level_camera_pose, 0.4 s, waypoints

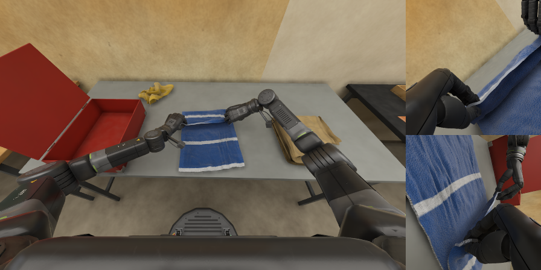R 145 542 501, -21 87 45, -93 -3 -38, 0, tips 15 41 125, 22 51 126, 4 51 127, -12 47 122, -28 49 109. L -100 542 480, 22 82 53, -32 58 -75, 0, tips 15 -43 124, 22 -53 126, 5 -54 127, -13 -47 121, -28 -49 110. Base. Head 0 52. Camera 599, 0 80 60, 100 0 0
R536635375479587545407497462000t500500500i500500500m500500500r500500500l500500500 L475636370522582553468558425000t500500500i500500500m500500500r500500500l500500500 B500500500 E500500

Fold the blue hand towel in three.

R537640373480586546408500460000t507541476i496474487m502484491l500501500 L475640368525577559470564430000t506461477i497526487m500516491
